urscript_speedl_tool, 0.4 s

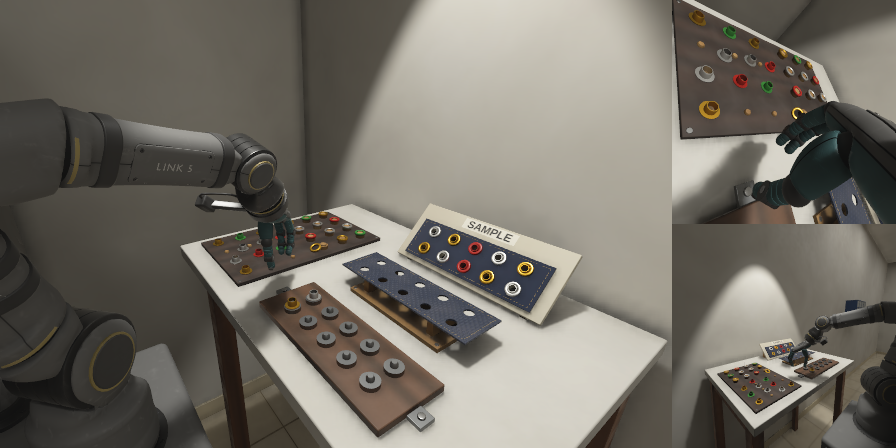R -103 299 585, 1 100 0, 25 0 97, 43, tips 13 11 105, 17 67 106, 4 67 105. Base. Camera 359, 0 38 93, 100 0 0

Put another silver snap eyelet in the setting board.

speedl(in_tool([0.203, 0.101, 0.017, 0.00, 0.00, 0.00]), a=5)
rq_move(119)
set_thumb([0.000, 0.000, 0.000])
set_index([0.000, 0.000, 0.000])
set_middle([0.000, 0.000, 0.000])
set_base([0.000, 0.000, 0.000])
